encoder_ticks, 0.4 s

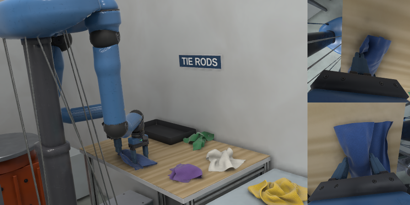R joints -41 -6 94 0 -88 -48, 320 -7 874, 0 0 -100, -100 1 0, 61. L joints -30 -22 115 0 -92 -61, 267 108 914, 0 0 -100, 100 -2 0, 2. Torso joints 845. Base. Camera -632 -1452 1544, 58 78 -22, 79 -61 -9
1581,1985,3113,2047,1045,1497,61,1709,1793,3357,2047,997,1352,2,845,0,0,2048

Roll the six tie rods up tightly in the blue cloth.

1577,1981,3118,2048,1045,1501,56,1708,1792,3357,2047,998,1353,4,845,0,0,2048
